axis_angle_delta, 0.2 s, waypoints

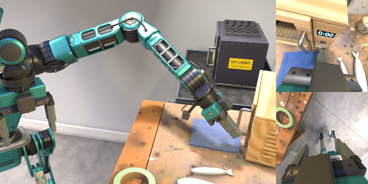R 405 64 200, 0 0 -100, 0 -100 0, 94. L 560 613 78, 59 39 -71, 56 -83 0, 0. Camera 1001 -11 605, -74 46 -48, 53 85 0

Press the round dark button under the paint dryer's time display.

right position: 0.0 0.0 0.0
left position: 0.9 0.7 0.1
